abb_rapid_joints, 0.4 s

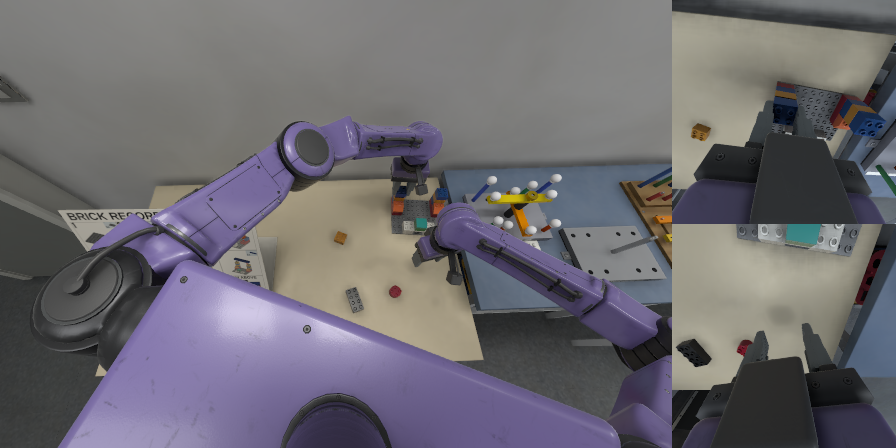R joints 56 46 94 113 -90 -98 65, 400 -136 82, 0 0 -100, 56 -83 0, 50. L joints 83 -10 53 36 -42 -76 80, 590 -17 87, 0 0 -100, 28 -96 0, 30. Torso joints 823. Base. Head 20 64. Camera 108 21 757, 41 15 -90, 34 -94 0
T_ROB_R: MoveAbsJ [56.3,45.5,94.4,113.2,-90.1,-97.6,64.5], vmax, fine, tool0;
T_ROB_R: g_MoveTo 50.3;
T_ROB_L: MoveAbsJ [83.5,-10.3,53.1,36.3,-42.2,-75.9,80.4], vmax, fine, tool0;
T_ROB_L: g_MoveTo 30.3;
Set_torso [822.9];
Set_base [0.0,0.0,0.0];
Set_head [20.1,64.3];

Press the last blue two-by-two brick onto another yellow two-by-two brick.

T_ROB_R: MoveAbsJ [56.3,45.3,94.5,112.5,-89.9,-97.6,64.1], vmax, fine, tool0;
T_ROB_L: MoveAbsJ [79.8,-12.9,53.0,29.5,-41.8,-76.6,77.7], vmax, fine, tool0;
T_ROB_L: g_MoveTo 20.3;
Set_base [0.1,0.0,0.0];
Set_head [20.0,64.3];
